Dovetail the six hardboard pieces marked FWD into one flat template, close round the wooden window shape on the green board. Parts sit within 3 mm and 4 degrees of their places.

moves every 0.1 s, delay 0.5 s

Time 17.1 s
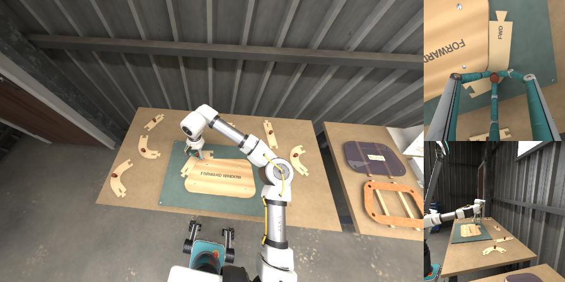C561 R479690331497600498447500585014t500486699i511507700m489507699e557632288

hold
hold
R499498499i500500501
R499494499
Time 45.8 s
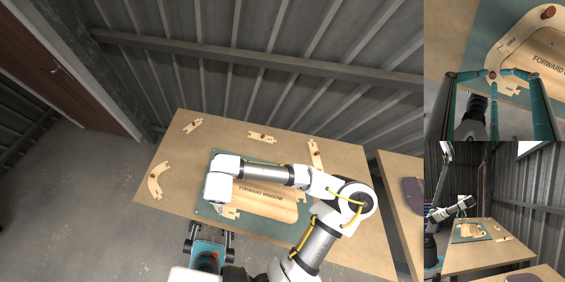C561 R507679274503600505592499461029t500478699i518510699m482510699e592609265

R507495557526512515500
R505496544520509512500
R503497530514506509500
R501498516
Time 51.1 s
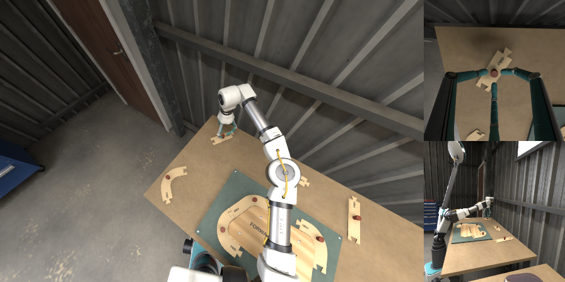C561 R517685363500600500544500410034t500476700i520512699m480511700e560626285

Rt500508497i492495497m509495497
Rt500501500i499499500m501500500
Rt500500501m500500501
R499499499t500497501i502501501m498501501
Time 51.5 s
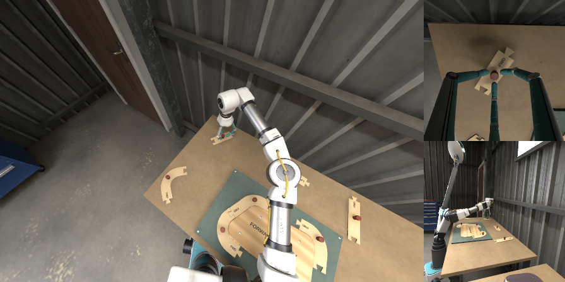C561 R517690363500600500544500410030t500479700i519511699m482510700e562628286

Rt500505498i494496498m507496498
Rt500511496i486492495m514492494
Rt500503501i498499501m502499501
Rt500499501i500500501m500500501
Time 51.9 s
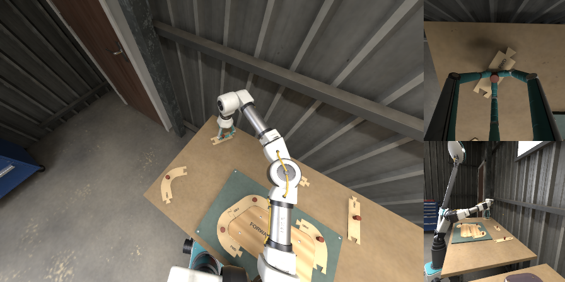C561 R517693363500600500544500410016t500485698i513508698m488507698e562629286

Rt500504499i493496498m507496498
Rt500510496i486492494m514491494
Ri485492493m515491493
Rt500510496i486492494
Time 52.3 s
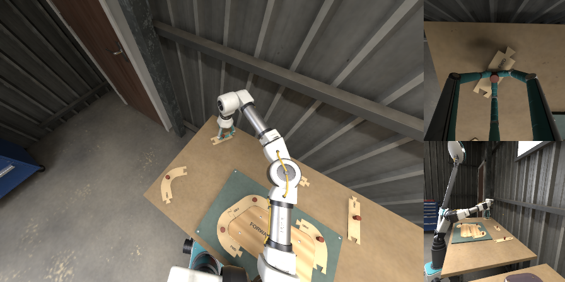C561 R517693363500600500544500410013t500487698i512506698m490506698e562629286

hold
hold
Rt500509497
hold
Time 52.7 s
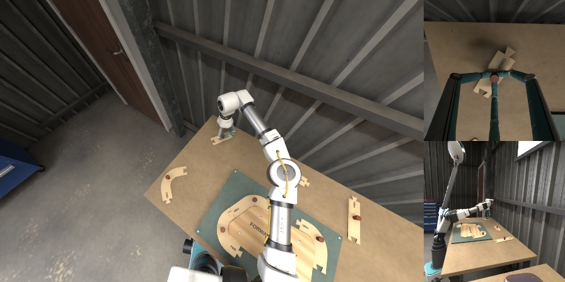C561 R517693363500600500544500410012t500487698i511506698m490506698e562629286

R500498498
hold
hold
hold
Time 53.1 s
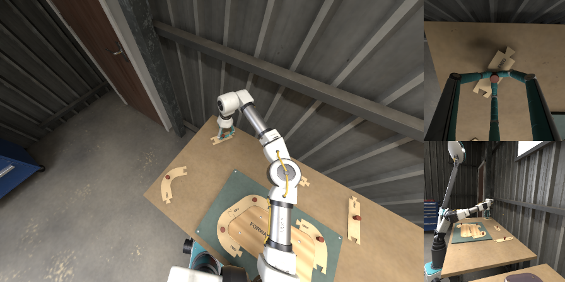C561 R517693363500600500544500410011t500487698i511506698m491505698e562629286

hold
R499493499
R499486498
R500474497
R502465494500498500500
R508461486500492499500
R515463474500485499500
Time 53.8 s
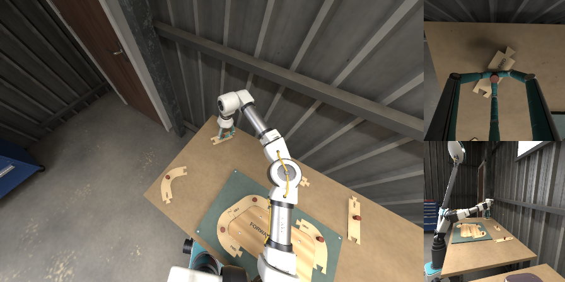C561 R517693363500600500544500410011t500487698i511506698m491505698e563629286

R525473458501476499500
R534482445501469500500
R540491435500463500500
R543496430500460499500e573500462
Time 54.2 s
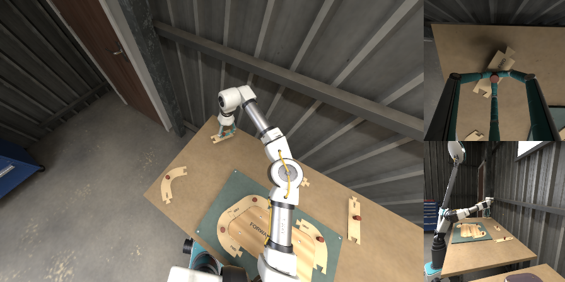C561 R518684362500600500545500411011t500487698i511506698m491505698e562626285

R543498428499458499500e569502457
R544499427499457499500
R544499427499457499500
R544499427499457498500
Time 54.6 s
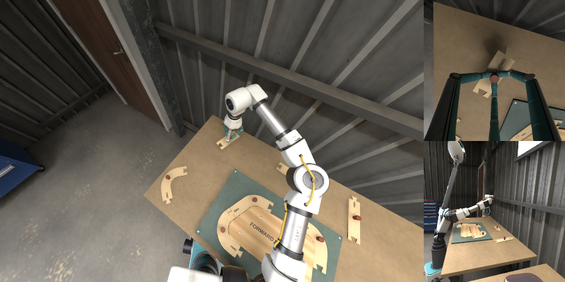C561 R527676349501600502568501426011t500487698i511506698m491505698e576620279

R544499428499458498500
R544499428499458498500
R543500429498458498500
R543500430498457498500e542521436
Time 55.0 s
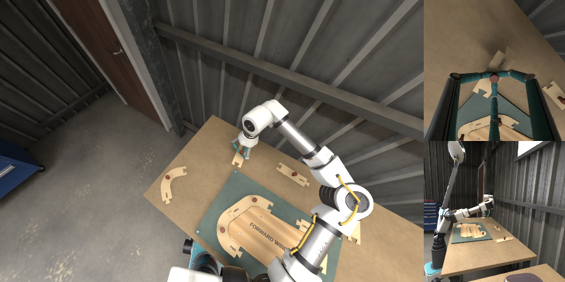C561 R541675325501600502594500466011t500487698i511506698m491505698e600620264

R542501431498457498500
R541501431499458498500
R540502432498459498500
R539504436498460497500
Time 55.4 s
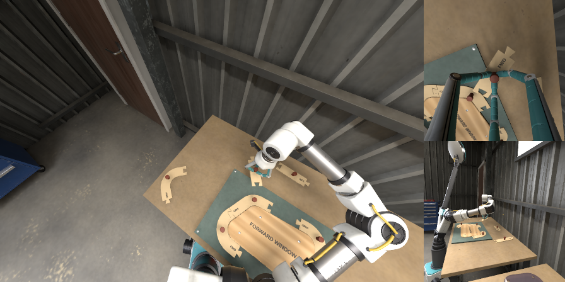C561 R555676302502600504599498513011t500487698i511506698m491505698e618625246

R535508443498465497500
R529513451499471498500
R520518464499481499500
R513521476499489499500
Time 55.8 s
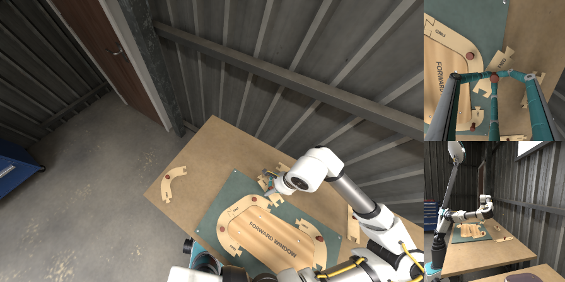C561 R569676279502600504581496559011t500487698i511506698m491505698e630632225

R507518487499495499500
R503514493
hold
R499503498
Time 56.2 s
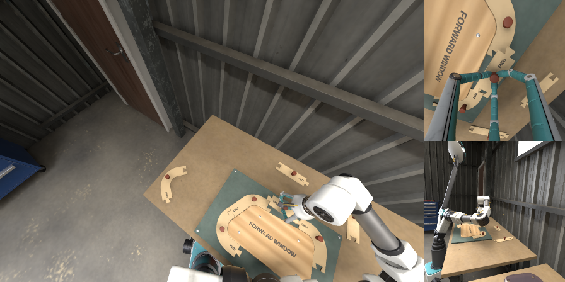C561 R581680261503600504552495585011t500487698i511506698m491505698e636641204

hold
hold
hold
hold
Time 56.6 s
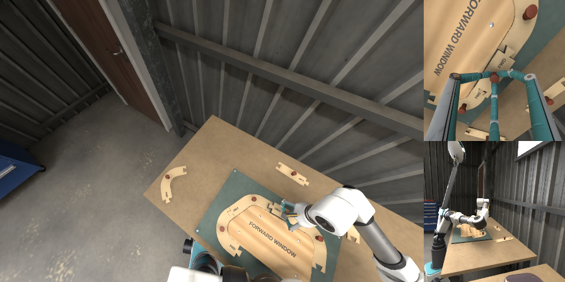C561 R584686256503600504546495588011t500487698i511506698m491505698e637646194

hold
R498498500
hold
Ri487491494m514493494
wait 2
R499499500499500501500
R499499501498500501500
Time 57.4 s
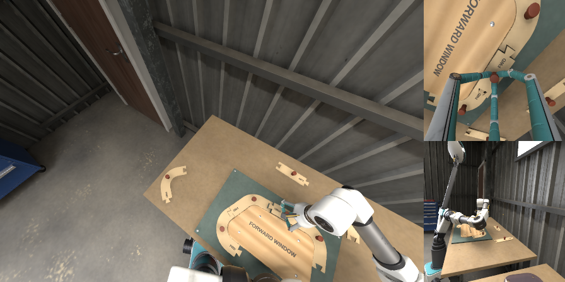C561 R584687256503600504546495588011t500487698i511506698m491505698e637647193

R499501501
R499503501
R499506500
R499507499t500508497i486492494m513492494
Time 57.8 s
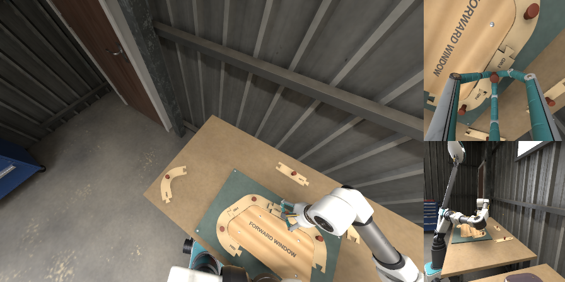C561 R584687256503600504546495588011t500487698i511505698m491506698e637647194

R498507499
R498507499
R498505499500501500500
hold
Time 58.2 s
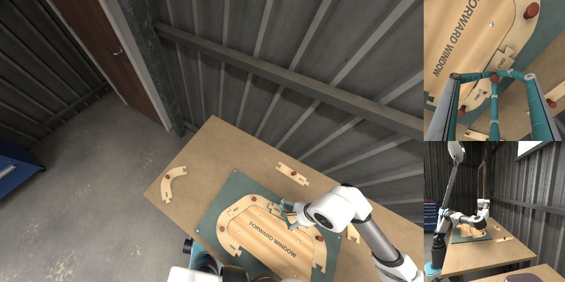C561 R584688257502600502547498588011t500487698i511505698m491506698e637647194

R499500499
hold
hold
R499498499t500505499i493496498m506496498
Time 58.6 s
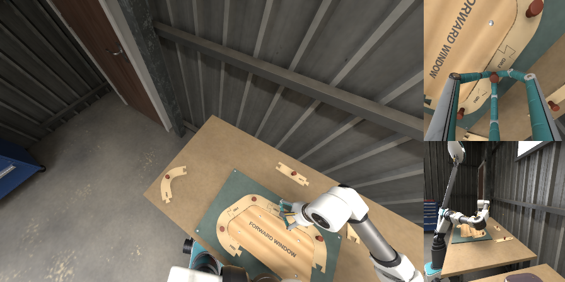C561 R584690257502600502547497588011t500487698i511505698m491505698e637647193

R499497499t500501500i499500500m500500501
Rt500499500i501500500m499500500
R499497499t500498500i501501500m499501500
Ri502501499m499501499
Rt500497500m498501500
Rt500492500i507504500m491505500
Rt500491501i507505502m491505501
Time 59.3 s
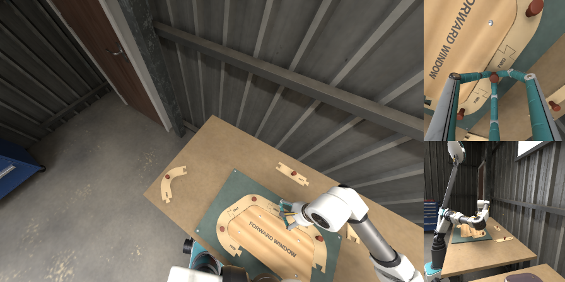C561 R584690257502600502547497588012t500486698i511506698m490505698e637648193

Rt500494501i507505502m492505501
R498498500t500498501
R498493500
R498486500t500501500i499500500
